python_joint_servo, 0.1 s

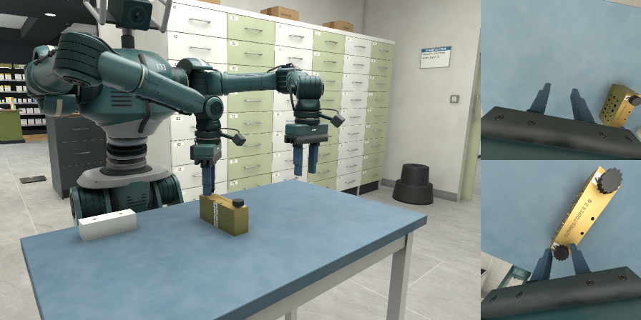R joints 97 0 -108 97 -85 71 -129, 355 74 81, 0 -1 -100, 70 -71 1, 35. L joints 96 50 -101 91 -86 83 -144, 503 277 130, 0 0 -100, -7 -100 0, 40. Torso joints 429. Base. Camera 1056 -373 320, -77 61 -19, 62 79 0
right.servo_j([1.691, -0.001, -1.891, 1.690, -1.487, 1.247, -2.260])
right.gripper.move(0.035)
left.servo_j([1.676, 0.876, -1.769, 1.592, -1.508, 1.452, -2.511])
left.gripper.move(0.040)
torso.move(0.429)
base.move(0.000, 0.000, 0.000)

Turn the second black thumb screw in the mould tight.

right.servo_j([1.699, -0.003, -1.899, 1.688, -1.475, 1.235, -2.404])
right.gripper.move(0.015)
left.servo_j([1.677, 0.877, -1.769, 1.593, -1.508, 1.452, -2.511])
